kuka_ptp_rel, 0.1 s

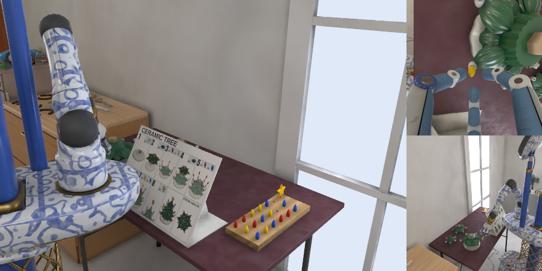R joints -96 37 -17 123 -28 2 105, 174 445 860, 23 29 -93, 96 8 26, 29, tips 0 -22 146, 19 11 147, -19 11 147. Torso joints 572. Base. Camera -10 -1055 1514, 37 85 -37, 92 -39 1

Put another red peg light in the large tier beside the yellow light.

PTP_REL {A1 0.01, A2 -0.19, A3 -0.07, A4 0.22, A5 -0.04, A6 -0.07, A7 -0.06}
GRIP(29.9)
